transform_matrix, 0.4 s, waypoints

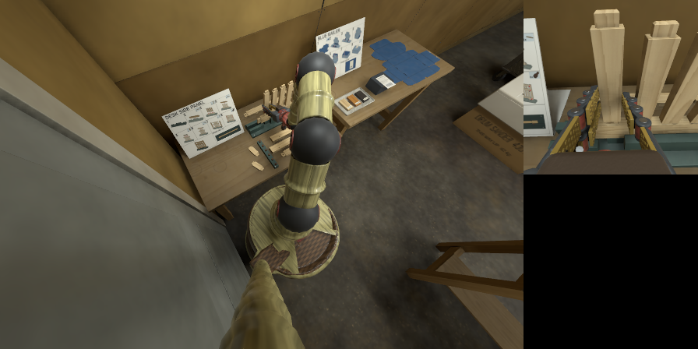R 635 -403 188, 90 -12 -42, -13 -99 1, 33. Base. Camera 23 148 1041, 30 -25 -92, -63 -77 0
matrix: 0.419 -0.132 0.898 0.635 -0.050 -0.991 -0.122 -0.403 0.907 0.007 -0.422 0.188; gripper: 0.033
base: 0.000 0.000 0.000

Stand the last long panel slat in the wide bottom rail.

matrix: 0.419 -0.132 0.899 0.635 -0.050 -0.991 -0.122 -0.403 0.907 0.007 -0.421 0.177; gripper: 0.024
